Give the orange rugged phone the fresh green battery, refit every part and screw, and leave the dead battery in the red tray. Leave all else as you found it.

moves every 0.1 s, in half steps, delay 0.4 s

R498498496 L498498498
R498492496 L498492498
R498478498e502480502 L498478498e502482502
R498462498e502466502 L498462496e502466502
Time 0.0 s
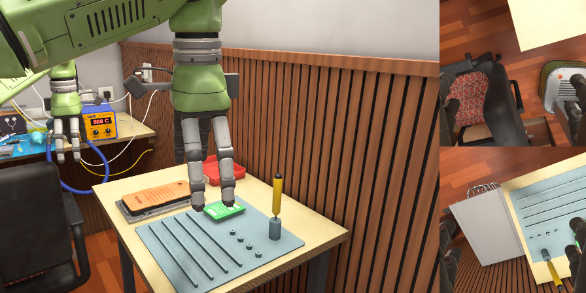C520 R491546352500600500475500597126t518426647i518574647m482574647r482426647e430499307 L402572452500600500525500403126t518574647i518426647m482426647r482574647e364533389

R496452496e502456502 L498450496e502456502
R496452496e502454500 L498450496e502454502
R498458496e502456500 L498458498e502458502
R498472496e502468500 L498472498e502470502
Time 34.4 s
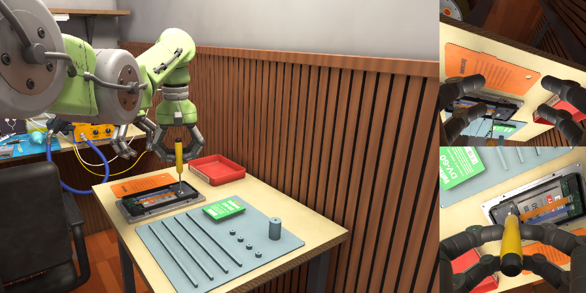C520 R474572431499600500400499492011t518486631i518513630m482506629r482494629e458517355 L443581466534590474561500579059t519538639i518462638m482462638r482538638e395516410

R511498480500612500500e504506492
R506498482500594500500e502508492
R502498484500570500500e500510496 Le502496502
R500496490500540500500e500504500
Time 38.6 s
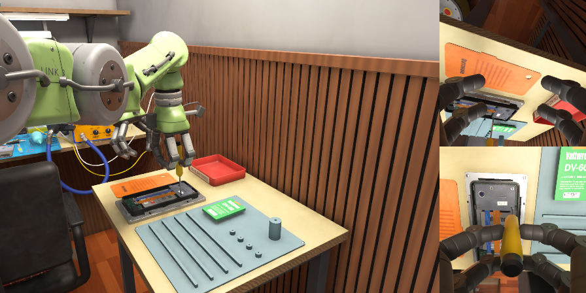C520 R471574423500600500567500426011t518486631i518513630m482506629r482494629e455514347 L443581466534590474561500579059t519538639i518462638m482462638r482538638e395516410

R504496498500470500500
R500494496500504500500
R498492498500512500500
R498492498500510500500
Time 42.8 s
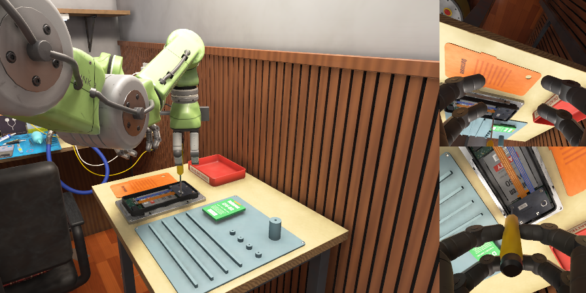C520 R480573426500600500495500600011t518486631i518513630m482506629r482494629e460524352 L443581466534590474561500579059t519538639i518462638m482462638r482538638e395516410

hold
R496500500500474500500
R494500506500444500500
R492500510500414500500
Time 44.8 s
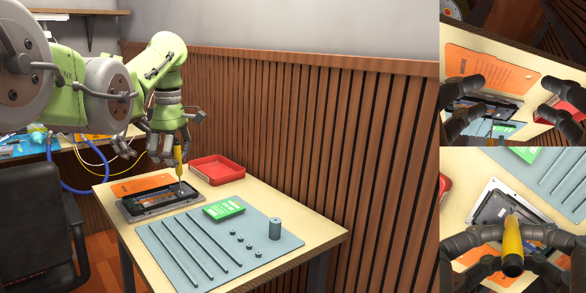C520 R470574427500600500476500403011t518486631i518513630m482506629r482494629e456519351 L443581466534590474561500579059t519538639i518462638m482462638r482538638e395516410

R514500484500382500500
R516500488500384500500
R516500490500386500500
R514500494500404500500
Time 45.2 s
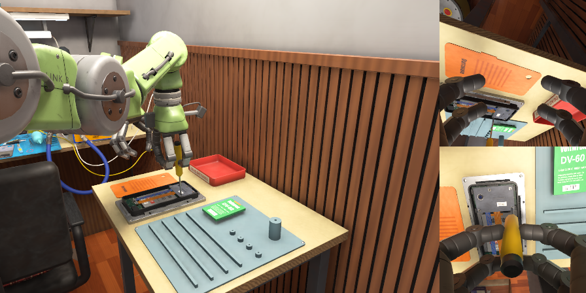C520 R471574423500600500558500419011t518486631i518513630m482506629r482494629e455518348 L443581466534590474561500579059t519538639i518462638m482462638r482538638e395516410

R510500496498430500500e506478504 Le502502502
R504496498498470500500
R500494498500502500500
R498492498502512500500
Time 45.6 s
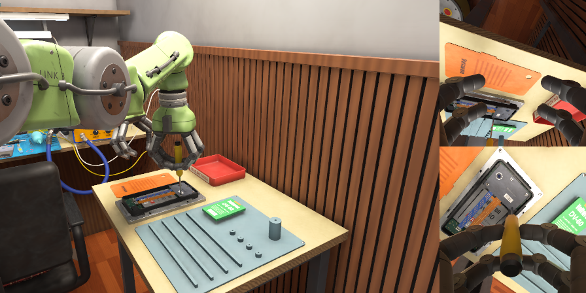C520 R474574421501600500599499489011t518486631i518513630m482506629r482494629e456515346 L443581466534590474561500579059t519538639i518462638m482462638r482538638e395516410

R498490498500510500500
R494494496500528500500
R490496498500554500500
R486498500500582500500
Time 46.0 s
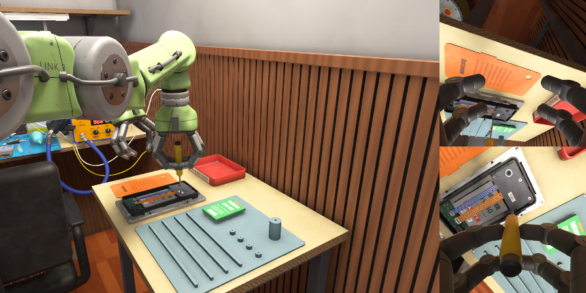C520 R475573421501600500600500506011t518486631i518513630m482506629r482494629e457513346 L443581466534590474561500579059t519538639i518462638m482462638r482538638e395516410

R484498504500602500500
R484498508502612500500
R484496510502616500500
R488498512500616500500
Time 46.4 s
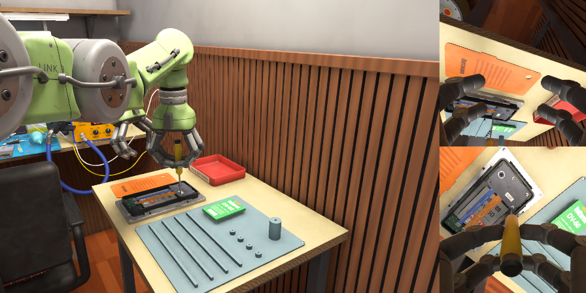C520 R474573421500600499598499478011t518486631i518513630m482506629r482494629e456513346 L443581466534590474561500579059t519538639i518462638m482462638r482538638e395516410

R492498516500616500500
R496498516500616500500
R500498516500614500500
R504498516500614500500
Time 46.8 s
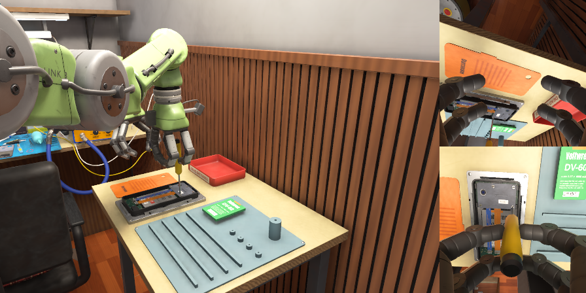C520 R470572423500600500550500414011t518486631i518513630m482506629r482494629e455516347 L443581466534590474561500579059t519538639i518462638m482462638r482538638e395516410

R508498514502616500500
R512496512502616500500
R514498508500616500500
R518496506500616500500
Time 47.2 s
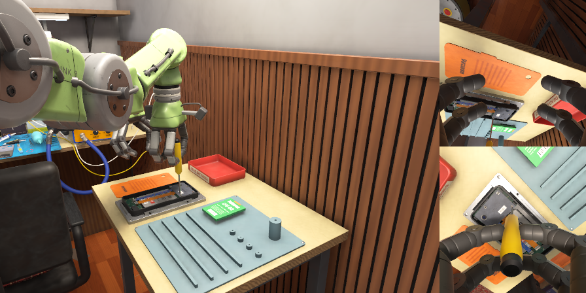C520 R470573427500600499469499405011t518486631i518513630m482506629r482494629e455518351 L443581466534590474561500579059t519538639i518462638m482462638r482538638e395516410

R520498503500616500500
R520498499500616500500
R518498494500614500500
R518496490500614500500
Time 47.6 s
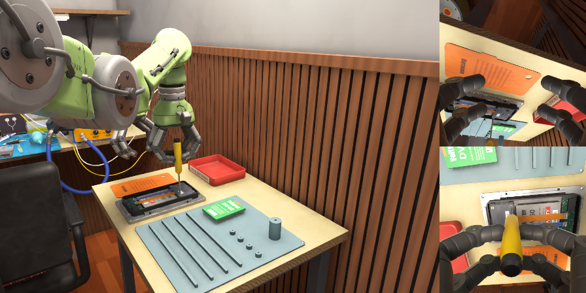C520 R472572430499600500408499461011t518486631i518513630m482506629r482494629e457518355 L443581466534590474561500579059t519538639i518462638m482462638r482538638e395516410

R518498484500616500500
R514498482500616500500
R511498480500612500500
R506498482500594500500
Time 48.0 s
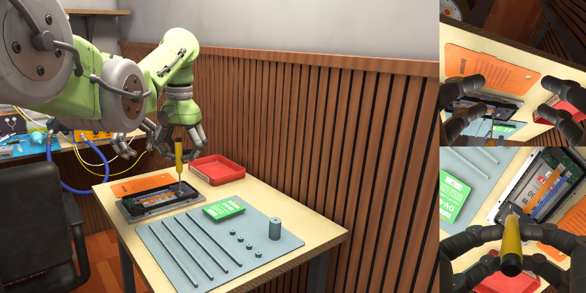C520 R477572431499600500410499543011t518486631i518513630m482506629r482494629e459519356 L443581466534590474561500579059t519538639i518462638m482462638r482538638e395516410

R502498484500570500500
R502498490500538500500
R500498494500514500500
R500498498
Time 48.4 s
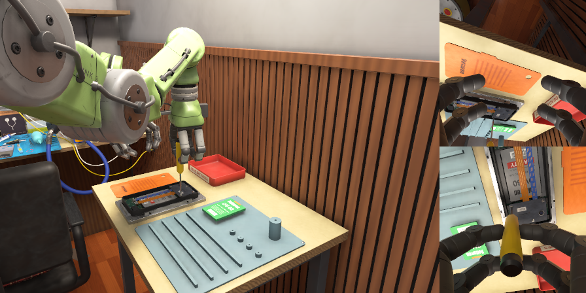C520 R480572427500600500471500596011t518486631i518513630m482506629r482494629e460522354 L443581466534590474561500579059t519538639i518462638m482462638r482538638e395516410

hold
hold
hold
hold
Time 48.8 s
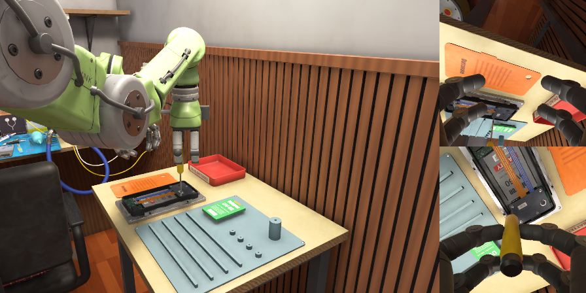C520 R480572426500600500495500600011t518486631i518513630m482506629r482494629e460524352 L443581466534590474561500579059t519538639i518462638m482462638r482538638e395516410

R498500496
R498504496
R498506496
R500504498
R500502498
R500502496
R500502496
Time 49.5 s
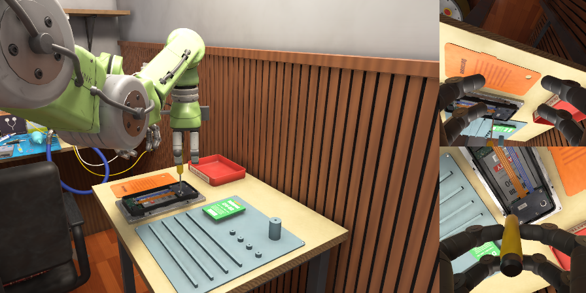C520 R480573426500600500495500600011t518486631i518513630m482506629r482494629e460524352 L443581466534590474561500579059t519538639i518462638m482462638r482538638e395516410

Rt500509494i500487493
hold
hold
R496500502500474500500
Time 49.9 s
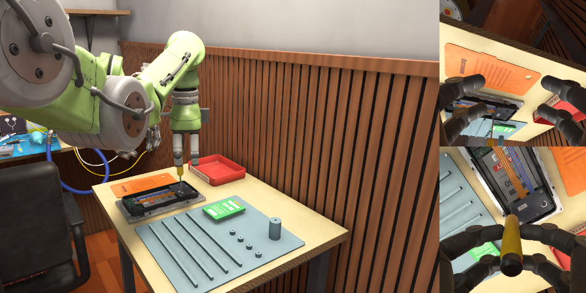C520 R480574426500600500495500600011t518486631i518513630m482506629r482494629e460524352 L443581466534590474561500579059t519538639i518462638m482462638r482538638e395516410

R494500506500444500500
R492500510500414498500
R490500510500394498500
R486500510500386500500
R484500508500384500500
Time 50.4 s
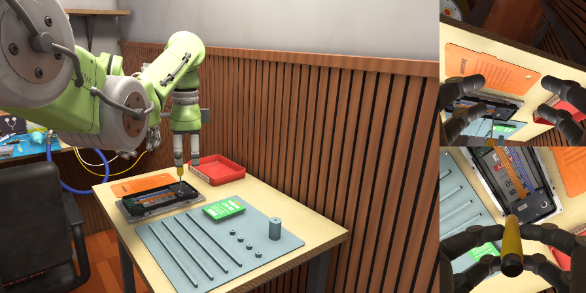C520 R480574427500600501488499599011t518486630i518513630m482506629r482494629e460524352 L443581466534590474561500579059t519538639i518462638m482462638r482538638e395516410

R484500504500382500500
R482500500500382500500
R480500495500382500500
R480500491500382500500
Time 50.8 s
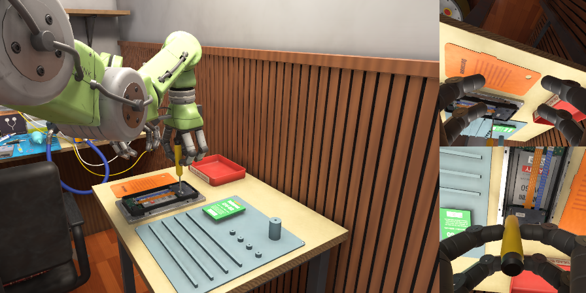C520 R477574429500600500426500567011t518486630i518513630m482506629r482494629e459522355 L443581466534590474561500579059t519538639i518462638m482462638r482538638e395516410

R484500490502382500500t500508495
R486498486502382500500
R488500482500382500500
R491500480500382500500
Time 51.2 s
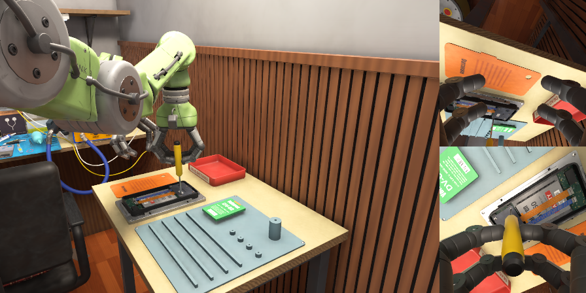C520 R474574430500600500401500486011t518486630i518513630m482506629r482494629e458520355 L443581466534590474561500579059t519538639i518462638m482462638r482538638e395516410

R495500480500384500500
R499500480500384500500
R505500480500382500500
R509498480500382500500
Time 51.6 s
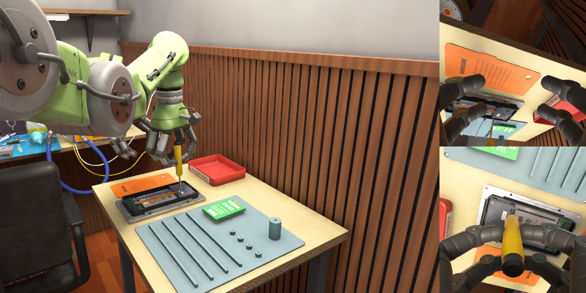C520 R471574428500600500446500416011t518486630i518513630m482506629r482494629e456520352 L443581466534590474561500579059t519538639i518462638m482462638r482538638e395516410

R510498482500382500500
R512500484500382500500
R516500488500382500500
R516500490498386500500
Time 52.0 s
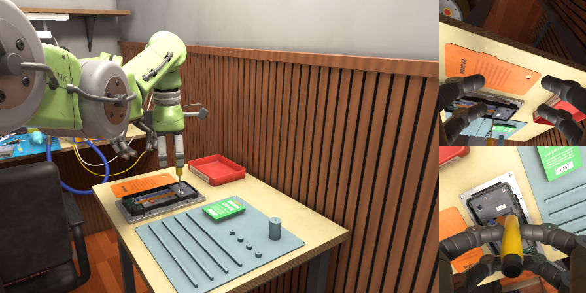C520 R470574424500600500529500404011t518486630i518513630m482506629r482494629e455519348 L443581466534590474561500579059t519538639i518462638m482462638r482538638e395516410

R514500494500404500500
R510498496500430502500
R506496498500470500500
R500494498500502500500
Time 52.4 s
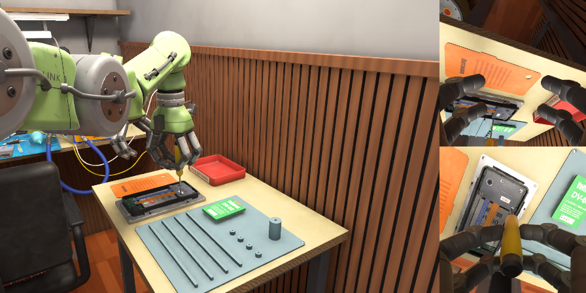C520 R473574421500600500592500460011t518486630i518513630m482506629r482494629e456517346 L443581466534590474561500579059t519538639i518462638m482462638r482538638e395516410

R496490498500512500500
R496490498500510500500
R496494498500528500500
R492498498500554500500
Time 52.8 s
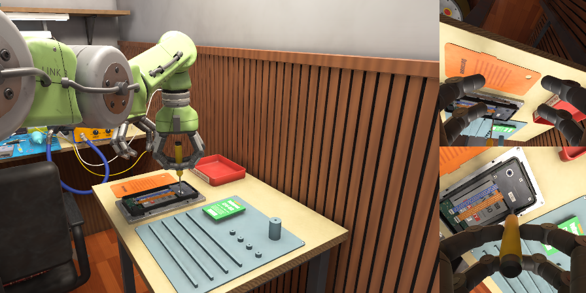C520 R476574421500600500599500510011t518486630i518513630m482506629r482494629e457515346 L443581466534590474561500579059t519538639i518462638m482462638r482538638e395516410

R486498500500582500500
R482498502500602500500
R482498506500614500500
R484498510500616500500
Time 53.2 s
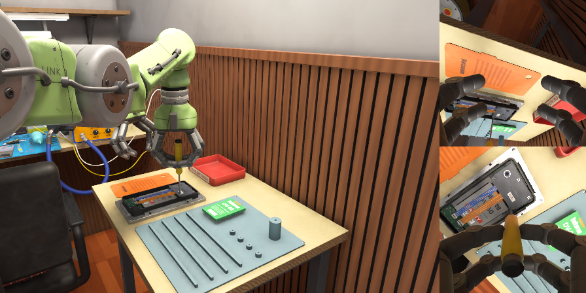C520 R475573421500600500600500492011t518486630i518513630m482506629r482494629e457516346 L443581466534590474561500579059t519538639i518462638m482462638r482538638e395516410

R488496514502616500500
R492498514500614500500
R496498516500614500500e501494520 Le502502502
R500498516500616500500
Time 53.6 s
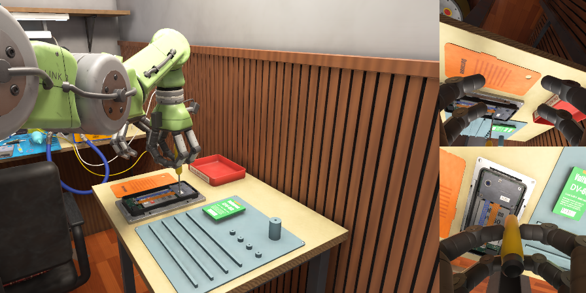C520 R472573422500600499575500434011t518486630i518513630m482506629r482494629e456518347 L443581466534590474561500579059t519538639i518462638m482462638r482538638e395516410

R504498516500616500500t500508496i500486492
R508498514500616498500
R512496512500616498500
R516498510502616500500
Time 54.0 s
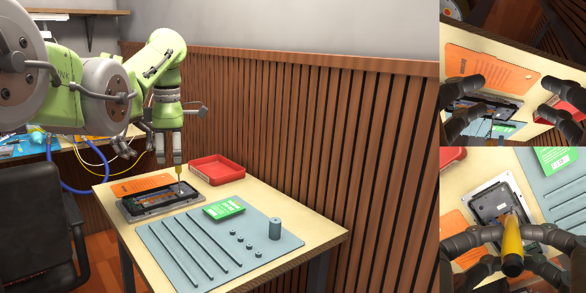C520 R470572426500600499500499400011t518486630i518513630m482506629r482494629e455519350 L443581466534590474561500579059t519538639i518462638m482462638r482538638e395516410

R518498506502616500500
R520498501500614500500
R520496499500614500500
R518498494500616500500
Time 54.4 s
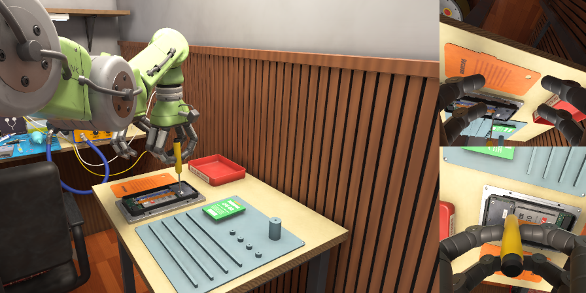C520 R472572430500600500418500443011t518486630i518513630m482506629r482494629e457519355 L443581466534590474561500579059t519538639i518462638m482462638r482538638e395516410

R518498488500616500500
R516498486500614500500
R514496482500616500500
R511496480500612500500
